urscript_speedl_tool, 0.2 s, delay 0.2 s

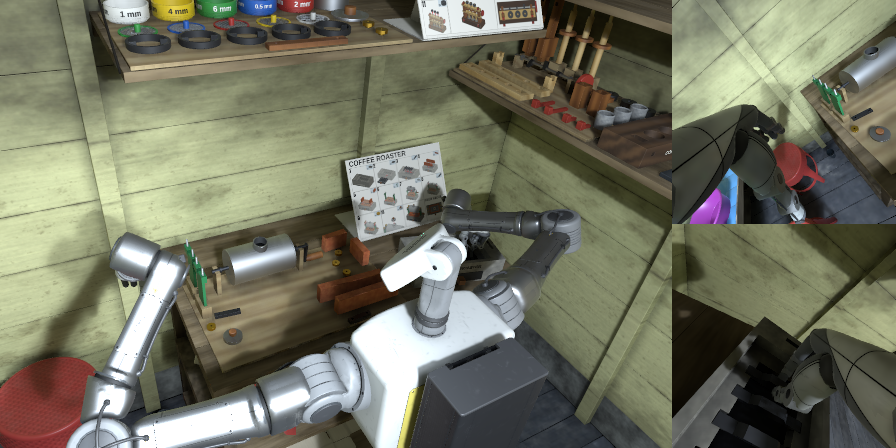R 540 1126 1491, -5 100 0, 97 5 23, 1, tips 16 38 134, 17 61 135, 7 48 68, -11 46 60. L -380 880 917, 0 100 0, 48 0 -88, 104, tips 9 10 133, 25 -112 135, 7 -113 135, -11 -113 131. Base. Camera 1202, 4 58 82, 100 -7 0

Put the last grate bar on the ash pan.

speedl(in_tool([0.000, 0.000, -0.016, 0.00, 0.00, 0.00]), a=5) # right
rq_move(254) # right
set_thumb([0.000, 0.000, 0.000]) # right
set_index([0.000, 0.000, 0.000]) # right
set_middle([0.000, 0.000, 0.000]) # right
set_ring([0.000, 0.000, 0.000]) # right
speedl(in_tool([-0.002, 0.001, 0.000, 0.00, 0.00, 0.00]), a=5) # left
rq_move(0) # left
set_thumb([0.000, 0.000, 0.000]) # left
set_index([0.000, 0.000, 0.000]) # left
set_middle([0.000, 0.000, 0.000]) # left
set_ring([0.000, 0.000, 0.000]) # left
set_base([0.000, 0.000, 0.00])
